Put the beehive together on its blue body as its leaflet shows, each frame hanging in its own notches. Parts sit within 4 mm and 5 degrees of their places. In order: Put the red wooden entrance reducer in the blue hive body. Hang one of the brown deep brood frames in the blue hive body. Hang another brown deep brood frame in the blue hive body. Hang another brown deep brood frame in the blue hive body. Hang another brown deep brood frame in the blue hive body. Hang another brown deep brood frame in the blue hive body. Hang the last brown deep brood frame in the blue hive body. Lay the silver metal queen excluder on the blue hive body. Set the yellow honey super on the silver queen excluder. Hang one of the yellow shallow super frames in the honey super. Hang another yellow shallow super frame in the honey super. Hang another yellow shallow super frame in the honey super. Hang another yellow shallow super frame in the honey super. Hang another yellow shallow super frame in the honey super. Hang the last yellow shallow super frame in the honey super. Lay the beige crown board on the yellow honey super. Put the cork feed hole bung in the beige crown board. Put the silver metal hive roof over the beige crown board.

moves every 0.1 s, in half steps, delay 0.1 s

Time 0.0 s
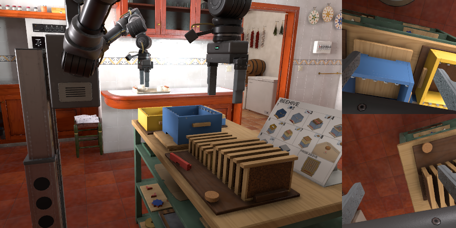C513 R531521398500600500468500595110e467440408 L464535576500600500468500595110e445446632

hold
B500500502
B500500507
B500500515
B500500523
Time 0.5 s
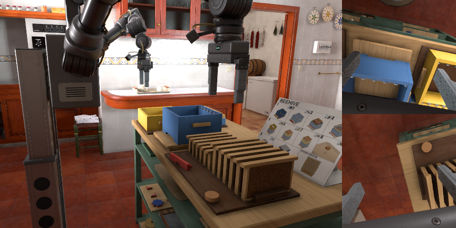C513 R532521400500600500467500594110e468440409 L464535577500600500467500594110e444446633

R500498504 L499500503 B500500530
B500500537
R502500504 L499500503 B500500545
L499500503 B500500551
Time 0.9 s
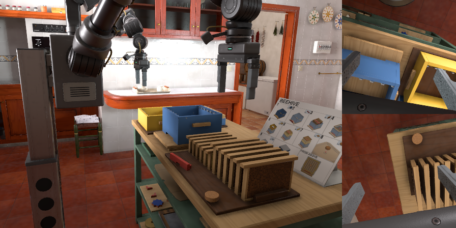C513 R543521414500600500459500591110e477440416 L458535584500600500459500591110e435446637

B500500557
R499498503 B500500562
B500500567
R499498503 B500500572
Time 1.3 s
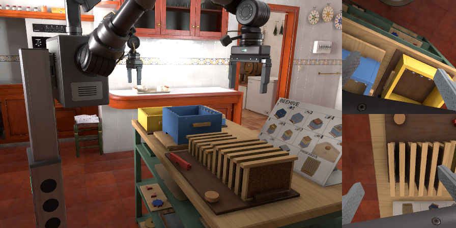C513 R559521442500600500444500583110e493440432 L447535595500600500444500583110e416446644

B500500577
L498500501 B500500580
R499498503 B500500584
B500500585
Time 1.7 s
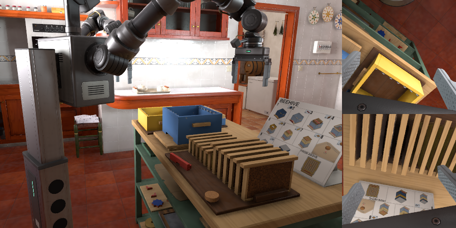C513 R572521483500600500427500569110e509440457 L429535607500600500427500569110e389446648

B500500587
B500500589
B500500589
B500500589
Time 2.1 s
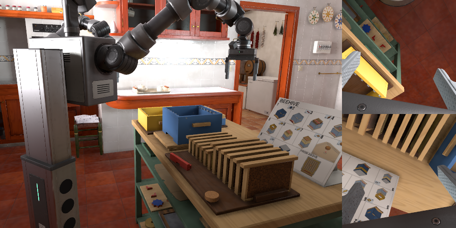C513 R575521537500600500411500546110e523440499 L403535616500600500411500546110e350446643

B500500589
B500500586
L497500499 B500500585
B500500582
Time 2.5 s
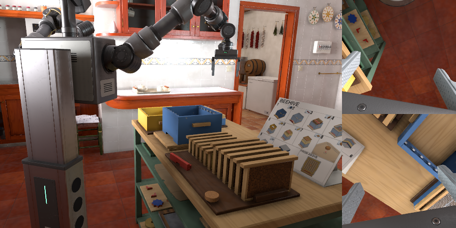C513 R567521578500600500403500525110e525440525 L382535618500600500403500525110e327446634

B500500579
B500500574
B500500569
R501500497 L502498499 B500500565
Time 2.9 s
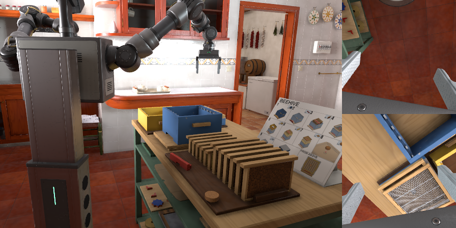C513 R550521617500600500400500503110e520440557 L360536615500600500400500503110e303446618

R501500497 B500500558
B500500553
B500500546
R501500497 B500500539
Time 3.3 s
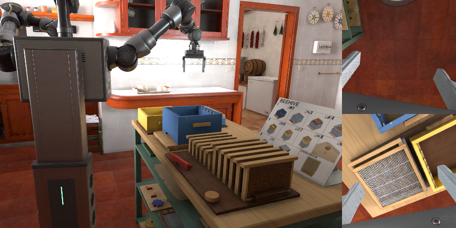C513 R530521644500600500401500485110e510440583 L344535609500600500401500485110e285446599

L502500499 B500500532
B500500525
R504500498 B500500518
R505500498 L503500501 B500500510
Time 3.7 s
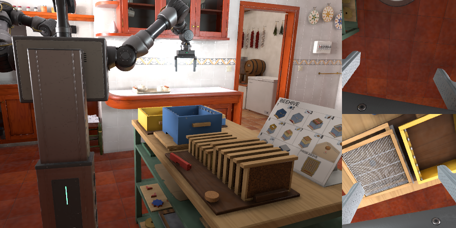C513 R520521655500600500403500478110e505440593 L337535605500600500403500478110e280446591

B503500503
B513500500
B529500500
B544500500
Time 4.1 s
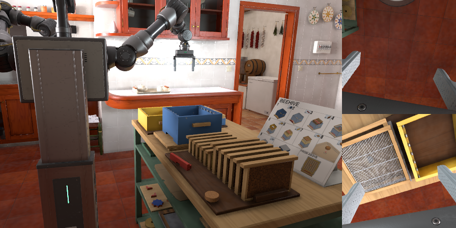C513 R520521657500600500403500477110e504440595 L337535607500600500403500477110e279446593

B554500500
B558500500
B558500501
B551500501
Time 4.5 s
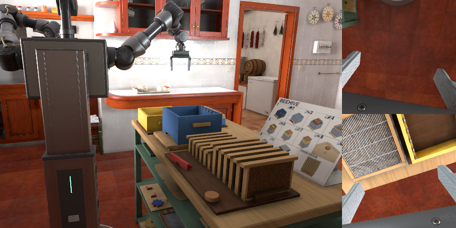C513 R514522681500600500403500477110e500440615 L331536631500600499403500477110e274446612

B539500501
B523500500
B508500499
R501496488 B500500494
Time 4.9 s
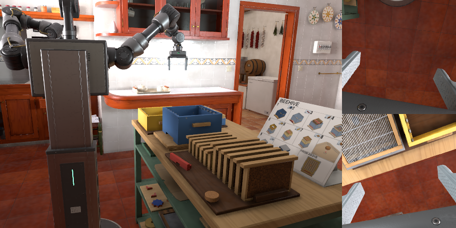C513 R511522695500600499403500477110e495440632 L328536644500600499403500477110e270446629

R501496488 B499500486
B500500476
R502502504 B500500468
R502504505 B500500461
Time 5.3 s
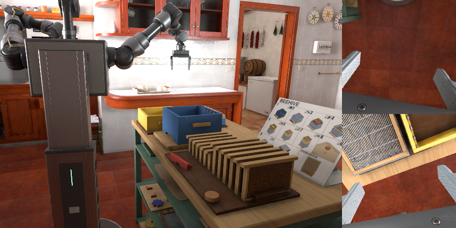C513 R517521686500600500402500481110e498440627 L332535644500600500402500481110e273446632

B500500454
L503498497 B500500447
R501498493 B499500440
B500500435
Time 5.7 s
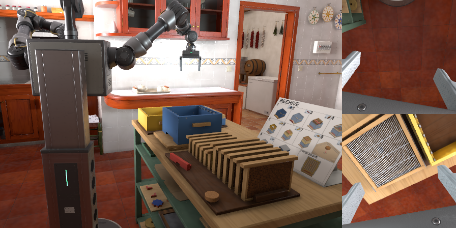C513 R536521663500600500400500497110e508440605 L346535651500600500400500497110e287446649

R501500497 B500500430
B500500425
R500500500 B500500419
B500500418
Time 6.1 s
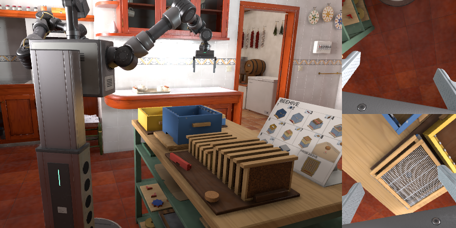C513 R552521632500600500401500516110e514440583 L364536655500600500401500516110e302446661

B500500415
B500500412
R499498498 B500500412
L500500500 B500500412
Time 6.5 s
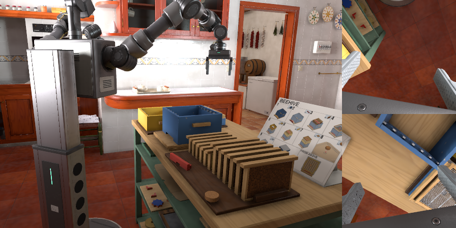C513 R565521586500600500408500539110e516440550 L388535655500600500408500539110e329446676

B500500412
B500500414
B500500415
B500500420
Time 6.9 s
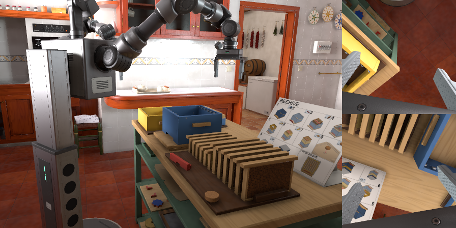C513 R565521538500600500421500561110e509440515 L411535649500600500421500561110e360446684

B500500424
B500500427
B500500433
R499500503 B500500439
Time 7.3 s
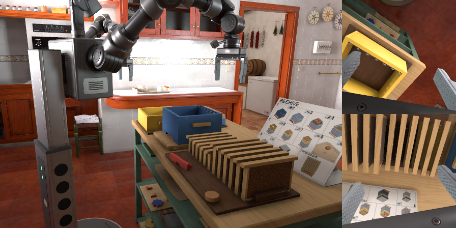C513 R555521494500600500437500578110e492440481 L432535638500600500437500578110e394446684

L498500501 B500500445
B500500452
R499498503 B500500459
B500500467
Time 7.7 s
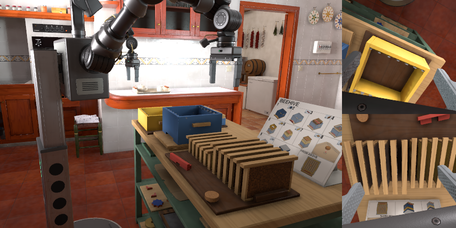C513 R544521469500600500449500586110e480440465 L442535629500600500449500586110e412446680

R500498504 L497500503 B500500474
B500500482
R502500504 B500500491
hold
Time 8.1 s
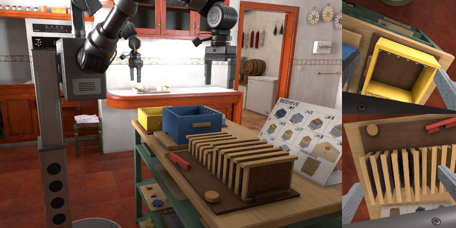C513 R539521460500600500454500589110e475440460 L446535625500600500454500589110e418446678

hold
hold
hold
hold
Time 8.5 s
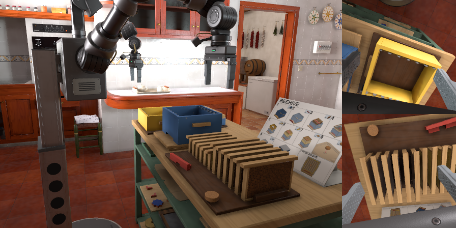C513 R539521460500600500454500589110e475440460 L446535625500600500454500589110e418446678

hold
hold
R497500497500498500500
R493500490500496500500
R487502480500492500500
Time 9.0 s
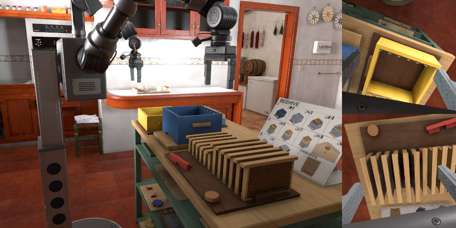C513 R539521460500600500453500588110e475440460 L446535626500600500454500589110e418446678

R481504471502488499500
R476508467502484499500
R471512460502482499500
R468516457502478499500e471514458
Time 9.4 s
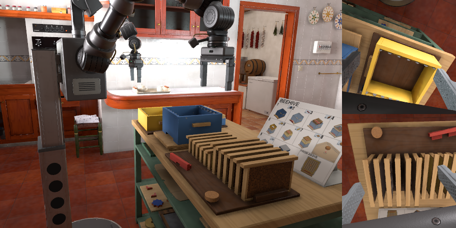C513 R535523454500600501446500584110e472440456 L446535625500600500454500589110e418446678

R461520456504474498500e466518454
R456526454504470500500e463522451
R450534452504466500500e463526451
R448542457507460501500e462532449
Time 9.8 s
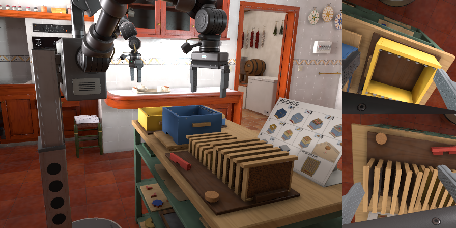C513 R527527445500600504431498573110e465443447 L446535625500600500454500589110e418447678

R444550463507456501500e461538447
R443560471509452500500e460546445
R444566481511448500500e463552446
R444574492513442499500e467558449
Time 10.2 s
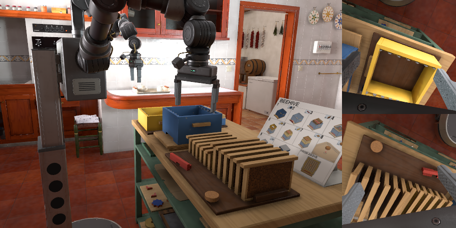C513 R517538438499600509413494548110e457451437 L446535625500600500454500589110e418446678

R445578505514436498500e473564453
R448584516516430497500e479572457
R452584530518424496500e485576461
R458584543519420494500e492580466
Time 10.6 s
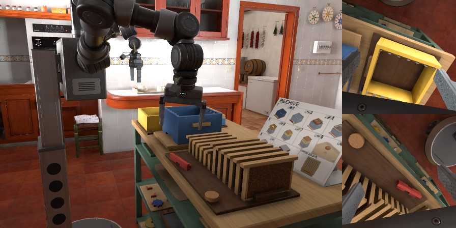C513 R506553440494598518400493505110e451463427 L446535625500600500454500589110e418446678

R463582554520416491500e499580472
R467578565519412489500e506582478
R472570576520408485500e517578488
R478564584521404482500e520578491
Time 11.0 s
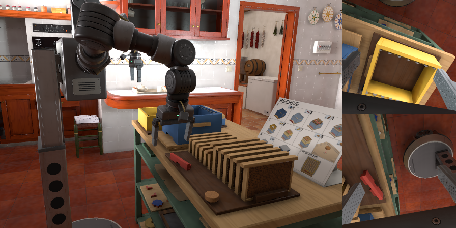C513 R499569450487596526414502449110e450479421 L446535625500600500454500589110e418446678

R483554586522402480500e529570500
R488544586522400480500e537562505
R490538585521398478500e544554511
R493528584519398474500e545548517
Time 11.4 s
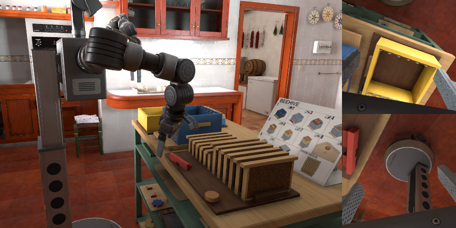C513 R496580467481594529465521409110e456493421 L446535625500600500454500589110e418446678

R498520580518396472500e549538522
R499512572515398474500e552526527
R503506566512400473500e552516529
R504500559512404473500
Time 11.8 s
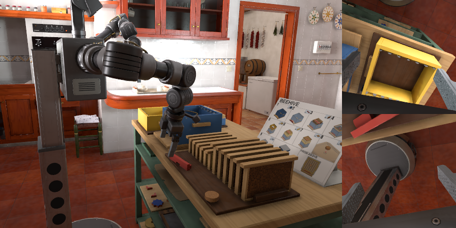C513 R495584484479595524545531416110e468502427 L446535625500600500454500589110e418446678

R507494551510406474500
R510490542507410475500e545496528 Le500500500
R511488535502414475500e543486527
R515482528501412473500e539474529
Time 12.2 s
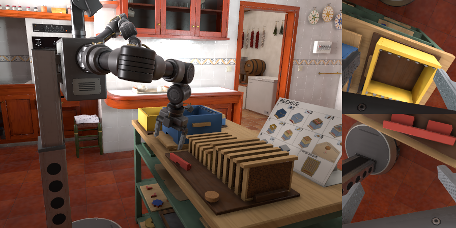C513 R497583492482597518587524457110e476502432 L446535625500600500454500589110e418446678

R515480524498412475500e538472531
R514480516496426480500e532474527
R514482511495436483500e527476521
R514480507495442485500e520474522
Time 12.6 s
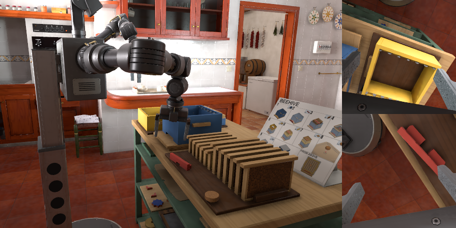C513 R500579496489599509599510503110e482498436 L446536626500600500454500589110e418447678

R512482503494448487500e518474516
R512482501495454489500e512476512
R510484502494462492500e513478514
R509488500494470492500e509482511
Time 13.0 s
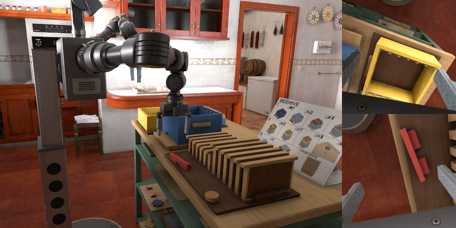C513 R502576497496600503593503537110e485493439 L446535625500600500454500589110e418446678

R506488499495476493500e507486506
R504492498498484495500e502490504
R502496499499492498500
hold
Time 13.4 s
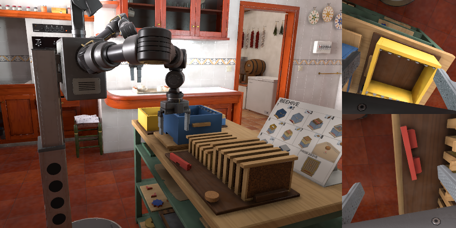C513 R503574497500600500586500550110e487490441 L446535625500600500454500589110e418446678

hold
hold
R501514502500500500460
R503528503500498500460
R505544502500498500460
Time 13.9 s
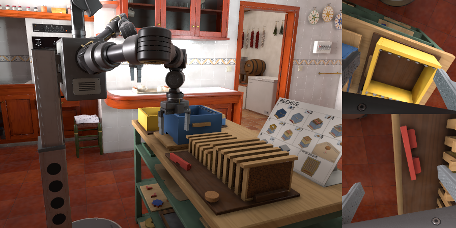C513 R503574497500600500586500551110e487490441 L446535625500600500454500589110e418446678

R508548503500500500460
R511554504499500498460
R511554506499500498469
R511558506
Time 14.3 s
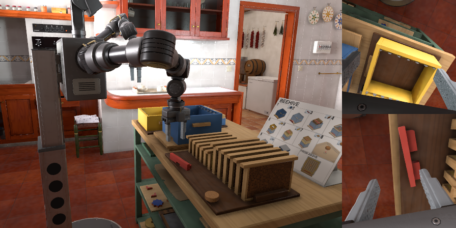C513 R505584497500600500586500551053e490493444 L446535625500600500454500589110e418446678

R513556505
R512548503e511528510
R510532502e506524504
R503516503
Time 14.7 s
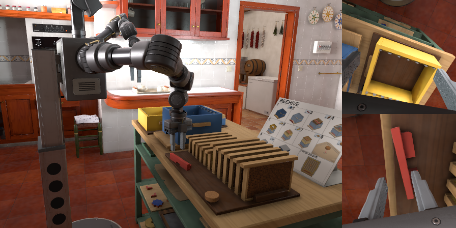C513 R507595498500600499586500551036e493497447 L446535626500600500454500589110e418446678

hold
hold
R500498500
hold
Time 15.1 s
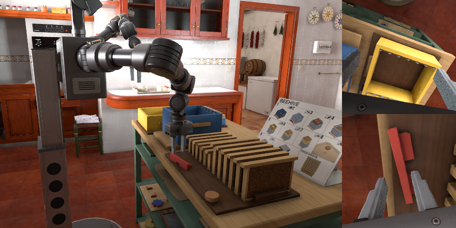C513 R508597498500600500586500551036e494498448 L446535625500600500454500589110e419446678

R502506499
R505520502
R508532503501500502500e507520506
R508538503e504526505
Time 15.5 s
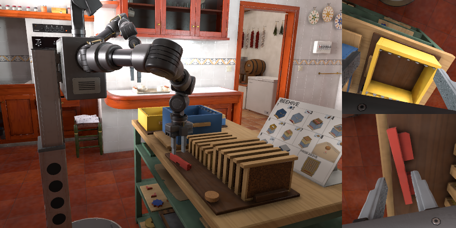C513 R508598499500600500586500551036e494499448 L446535625500600500454500589110e419446678

R504536500
R501530502
R500522500500500500464
hold
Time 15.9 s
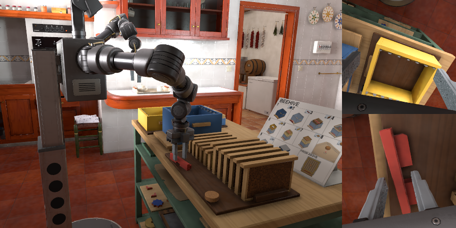C513 R510605499499600500586501551036e495503450 L446535625500600500454500589110e418447678

R500502500
hold
hold
hold
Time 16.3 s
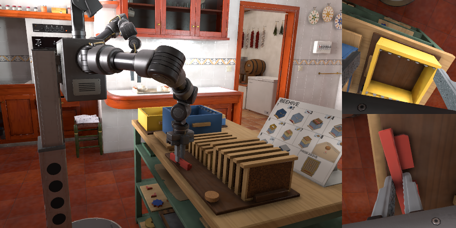C513 R509607499499600500586501551013e495504450 L446535625500600500454500589110e418447678

R497490499 L502502505499494498460
R492472497 L508504514498480496460
R476454511499502503500 L517510528497462493460
R459442536498504505500 L526516543494444487460
R443448565496506511500 L533520555493432484460
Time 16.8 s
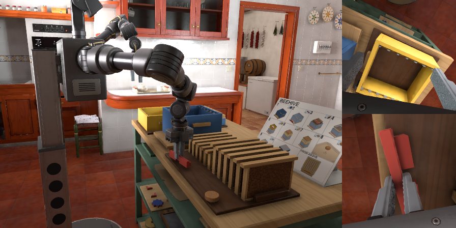C513 R508602499499600500586501551013e494502448 L448536628502600499443502582093e417448680

R438466587493508514500 L536520561490426483460
R439484599494508511500e567486606 L538520560490424483466e477524541
R446492605499508503500 L539520557490424483500
R452494609503508492500 L538518555488426483500
